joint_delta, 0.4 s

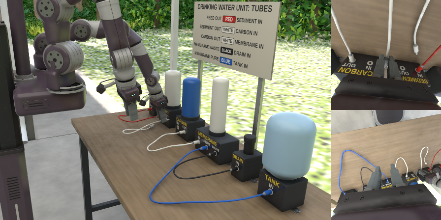R joints 40 -6 44 128 56 21 -95, 269 -277 254, 22 20 -95, -4 98 20, 28. L joints -18 68 8 78 -22 12 39, 559 48 82, 26 0 -96, 0 100 0, 14. Torso joints 817. Base. Camera -117 -1291 636, 43 84 -32, 89 -45 2

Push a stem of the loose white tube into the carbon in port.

R500501500500500500501500 L500501500498498500501486 B500500500
